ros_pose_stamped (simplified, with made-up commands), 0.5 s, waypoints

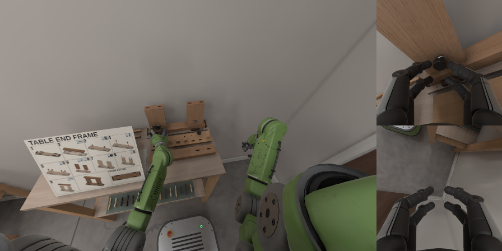R 401 -421 914, 14 -10 -99, 96 25 11, 20, tips 19 -18 147, 18 18 146, -18 18 147, -18 -18 147. L 630 91 928, 94 15 -30, -4 -84 -54, 30, tips 18 23 147, 18 -23 147, -18 -20 146, -18 21 146. Base. Camera 109 -15 1544, 65 -11 -75, -17 -98 0
right_pose: {position: {x: 0.4005, y: -0.4206, z: 0.9136}, orientation: {x: 0.611, y: 0.787, z: 0.006, w: 0.086}}
right_gripper: {position: 0.0198}
right_thumb: {thumb_x: 0.0186, thumb_y: -0.0177, thumb_z: 0.1470}
right_index: {index_x: 0.0184, index_y: 0.0181, index_z: 0.1464}
right_middle: {middle_x: -0.0184, middle_y: 0.0176, middle_z: 0.1465}
right_ring: {ring_x: -0.0184, ring_y: -0.0178, ring_z: 0.1466}
left_pose: {position: {x: 0.6304, y: 0.0910, z: 0.9281}, orientation: {x: -0.786, y: 0.180, z: -0.549, w: 0.219}}
left_gripper: {position: 0.0298}
left_thumb: {thumb_x: 0.0184, thumb_y: 0.0230, thumb_z: 0.1467}
left_index: {index_x: 0.0184, index_y: -0.0228, index_z: 0.1468}
left_middle: {middle_x: -0.0184, middle_y: -0.0204, middle_z: 0.1459}
left_ring: {ring_x: -0.0184, ring_y: 0.0205, ring_z: 0.1457}
base: {forward: 0.0000, left: 0.0000, turn_left: 0.000}

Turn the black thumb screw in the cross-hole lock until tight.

right_pose: {position: {x: 0.4006, y: -0.4205, z: 0.9136}, orientation: {x: 0.611, y: 0.787, z: 0.006, w: 0.086}}
right_gripper: {position: 0.0197}
right_index: {index_x: 0.0184, index_y: 0.0184, index_z: 0.1465}
right_middle: {middle_x: -0.0184, middle_y: 0.0181, middle_z: 0.1465}
right_ring: {ring_x: -0.0184, ring_y: -0.0182, ring_z: 0.1467}
left_pose: {position: {x: 0.6309, y: 0.0754, z: 0.9265}, orientation: {x: -0.787, y: -0.128, z: -0.581, w: -0.164}}
left_gripper: {position: 0.0290}
left_thumb: {thumb_x: 0.0184, thumb_y: 0.0224, thumb_z: 0.1469}
left_index: {index_x: 0.0184, index_y: -0.0225, index_z: 0.1469}
left_middle: {middle_x: -0.0184, middle_y: -0.0219, middle_z: 0.1459}
left_ring: {ring_x: -0.0184, ring_y: 0.0222, ring_z: 0.1466}
